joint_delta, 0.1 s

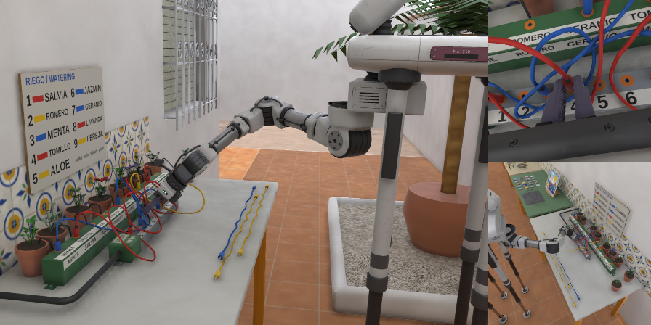R joints 38 99 -111 110 43 -52 83, 844 140 78, 68 15 -71, 22 -98 1, 12. Torso joints 652. Base. Camera 89 1435 592, 31 -92 -23, -95 -32 2

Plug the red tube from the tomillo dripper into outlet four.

R498491496497491499501488 B500500500
